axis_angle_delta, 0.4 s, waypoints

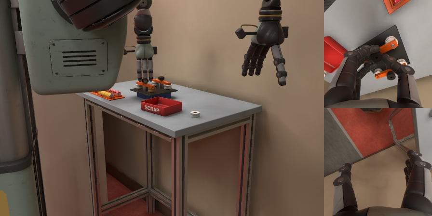R 563 62 183, 0 0 -100, 0 100 0, 126, tips 0 -75 145, 23 74 147, 0 74 147, -23 74 147. L 343 592 90, 1 -1 -100, 24 97 -1, 21, tips 0 17 144, 23 -5 142, 0 -22 147, -23 -5 142. Base. Camera 23 -720 353, 27 92 -28, 96 -29 -1

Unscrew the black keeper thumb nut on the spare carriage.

right position: 0.0 0.0 0.0
left position: -0.3 -0.2 0.0; rotation: 0.00 0.01 1.00 51.5; gripper: 0.5; thumb: 0.0 -1.8 -0.8; index: 0.0 -0.1 0.0; middle: 0.0 2.1 -0.7; ring: 0.0 -0.1 0.0
base: 0.0 0.0 0.0
